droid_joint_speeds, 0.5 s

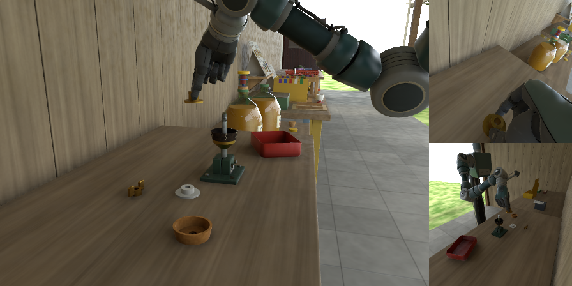R joints 37 19 -26 96 -3 -100 82, 640 -180 188, 26 16 -95, 53 -85 0, 7, tips 15 32 124, 16 62 125, 7 45 63, -10 43 56, -22 42 51. Torso joints 827. Camera 275 410 269, 46 -85 -26, -88 -48 1

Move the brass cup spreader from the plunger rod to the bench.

[-0.02, -0.20, -0.13, -0.64, -0.11, 0.66, 0.07, 1.00, 0.000, 0.000, 0.000, 0.000, 0.000, 0.000, 0.000, 0.000, 0.000, 0.000, 0.000, 0.000, 0.000, 0.000, 0.000, 0.000]
